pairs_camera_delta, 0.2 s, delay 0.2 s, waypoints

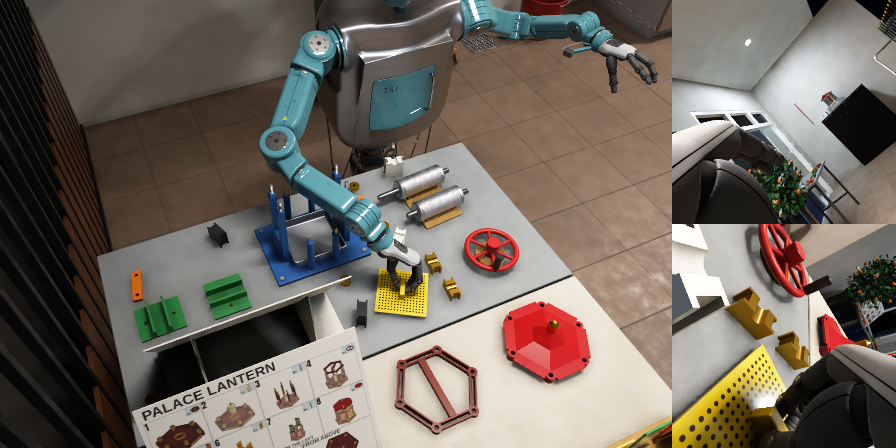R 164 152 1460, -1 87 48, 100 4 -6, 6, tips 15 37 124, 20 59 125, 4 58 125. L 812 -384 1624, 39 91 16, -38 0 92, 96, tips 15 12 123, 21 -106 124, 4 -106 125. Base. Camera 1246, 0 -65 -76

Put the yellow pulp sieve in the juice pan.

R: position x=+0 y=-4 z=-5 rotation rx=+0.0 ry=-0.5 rz=-0.6 grip=-6 thumb thumb_x=+2 thumb_y=+21 thumb_z=-8 index index_x=+0 index_y=-13 index_z=-5 middle middle_x=+1 middle_y=-8 middle_z=-3 | L: position x=+0 y=+0 z=-1 rotation rx=+0.0 ry=+0.1 rz=+0.0 | base forward=+0 left=+0 turn_left=+0.0
